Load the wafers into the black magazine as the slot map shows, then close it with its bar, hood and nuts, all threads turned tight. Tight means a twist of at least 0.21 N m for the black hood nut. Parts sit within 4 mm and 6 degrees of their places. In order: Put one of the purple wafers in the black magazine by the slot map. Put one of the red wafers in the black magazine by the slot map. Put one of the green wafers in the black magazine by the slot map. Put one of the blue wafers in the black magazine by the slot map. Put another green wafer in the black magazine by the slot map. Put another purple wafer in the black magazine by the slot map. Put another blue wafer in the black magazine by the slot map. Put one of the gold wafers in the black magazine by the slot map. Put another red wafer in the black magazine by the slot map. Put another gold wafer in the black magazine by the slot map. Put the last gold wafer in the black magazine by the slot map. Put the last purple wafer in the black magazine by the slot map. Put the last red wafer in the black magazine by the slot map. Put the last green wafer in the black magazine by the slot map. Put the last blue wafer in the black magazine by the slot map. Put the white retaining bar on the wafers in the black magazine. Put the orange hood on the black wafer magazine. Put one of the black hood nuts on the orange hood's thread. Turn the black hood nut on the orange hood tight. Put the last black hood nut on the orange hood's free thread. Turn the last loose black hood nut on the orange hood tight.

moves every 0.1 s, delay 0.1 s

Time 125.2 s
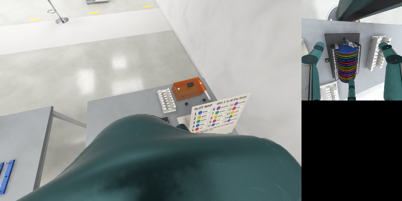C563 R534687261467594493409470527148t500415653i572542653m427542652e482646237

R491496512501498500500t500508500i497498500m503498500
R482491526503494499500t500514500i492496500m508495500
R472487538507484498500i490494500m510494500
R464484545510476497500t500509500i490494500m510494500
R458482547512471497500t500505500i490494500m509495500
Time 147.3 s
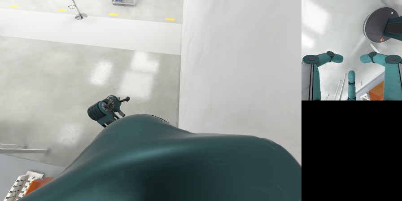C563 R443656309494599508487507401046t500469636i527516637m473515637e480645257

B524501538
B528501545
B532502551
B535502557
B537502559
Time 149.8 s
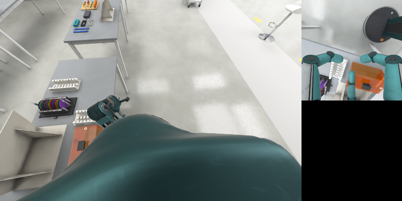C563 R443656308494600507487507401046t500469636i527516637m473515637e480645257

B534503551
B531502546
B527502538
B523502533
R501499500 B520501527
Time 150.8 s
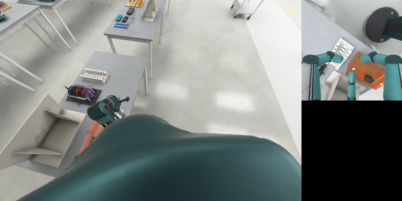C563 R443656308494600507487507401046t500469636i527516637m473515637e481645255

hold
hold
hold
hold
hold
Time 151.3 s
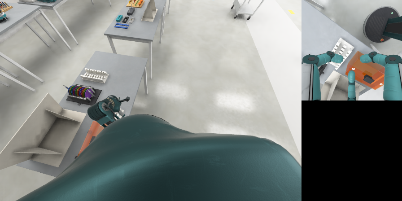C563 R443656308494600508487507401046t500469636i527516637m473515637e481645256

hold
hold
R495504489503509504500 B500500500
R489509478505519509500
R485516469507527517500
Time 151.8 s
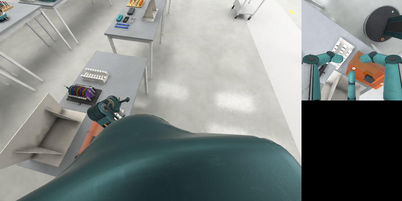C563 R442656307492599509482508402046t500468636i527516637m473515637e482645254

R483520464508531524500
R483522464505530528500
R484522466501528531500
R482522465494527532500
R480522462487526533500
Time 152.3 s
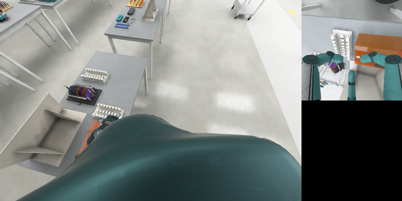C563 R432666289461587531433497425046t500468636i527516637m473516637e499647244

R478520458479526531500
R477517455472524527500
R475512454466523521500
R474508454462522517500
R473504454461522512500
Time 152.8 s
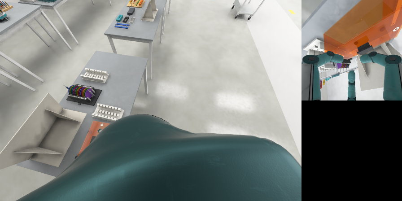C563 R420676267435571526424440476046t500468636i527516637m473516637e506646244

R472502455460522507500
R471500456461524502500
R470498457462525497500
R471498459464527492500
R471498462467530488500
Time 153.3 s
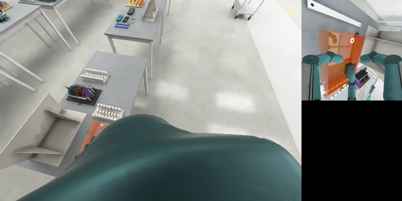C563 R405677240437577505440447559046t500468636i527516637m473516637e490647245

R472499466472532484500
R473501469477533481500
R475505474483534478500
R476510478488535476500
R478520483493534475500
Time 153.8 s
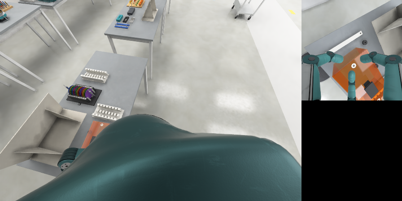C563 R394679224464593500476490597046t500468636i527516637m473516637e473644244

R480530487498532475500
R487532493500522483500
R493528498500511492500
R498517501
R499505501
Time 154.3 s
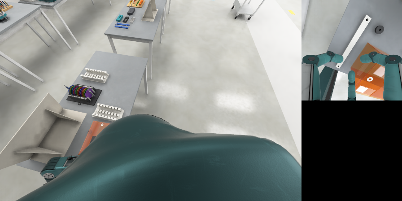C563 R388694219501600505520495598046t500468636i527516637m473516637e456637240

hold
hold
hold
hold
hold
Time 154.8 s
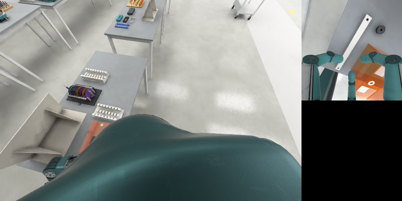C563 R387696219501600504521495598046t500468636i527516637m473516637e456637240

R499500501
hold
hold
hold
R501505500
R502512501
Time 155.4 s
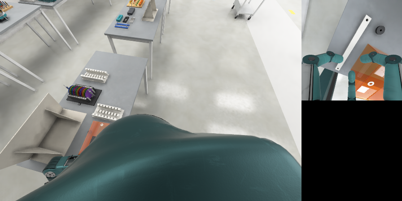C563 R386696219501600504521496598046t500468636i527516637m473516637e456637240

R502521501
R501526500
R500530500
R499532500
R500529500
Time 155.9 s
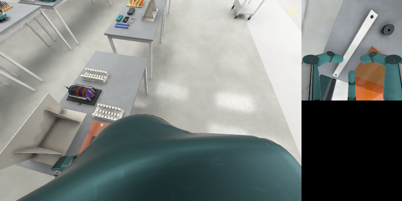C563 R387707219501600504521495598046t500468636i527516637m473516637e455637240

R500524500
R500520500
R500515500
R500508500
R500503500
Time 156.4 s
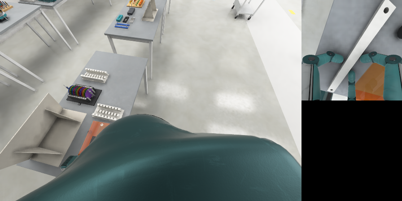C563 R387720219501600504521496598046t500469636i527516637m473516637e450634240

hold
Rt500499502
Rt500501502i497499500m502499500
R500501501t500503501i496497500m504497500
R500500501t500505501
Ri495497500m504497500
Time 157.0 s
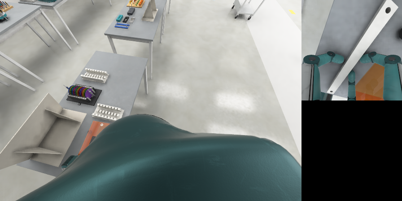C563 R386720219500600504521496598041t500471636i525514637m475514637e449634240

Rt500504501i496497500m504497500
Ri495497500m504497500
Rt500503501i495497500m504497500
Rt500498500i495497500m505497500
R501501500i495497500
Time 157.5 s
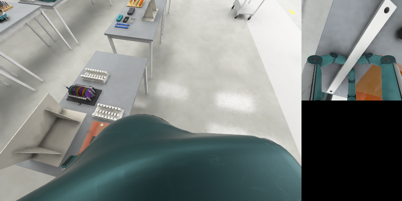C563 R387720219500600504521496598030t500475637i520511637m480512637e450634240

Ri500500499m505497499
Rm505497499
Rm505497499
Rm505497500
hold
Rm505497499
R500500500t500505499i497498498m504498497
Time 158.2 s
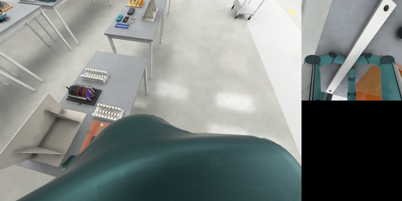C563 R387720219501600504521496598027t500473636i519511637m486508638e450634240

Rt500507498i493496496m506496495
R500498500t500510496i491495494m509495492
R500496500i493496496
R500492500t500508496i495497497
R500487500m508495494
R500479500i496498498m508495494
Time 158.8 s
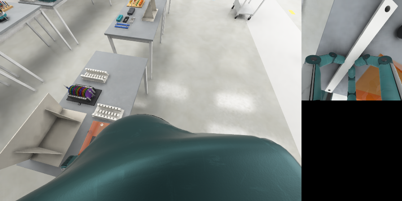C563 R387718219501600504521496598022t500473637i514508634m487507637e451635240

R500471500
R500468500
R500468500
R500471500
R500475500
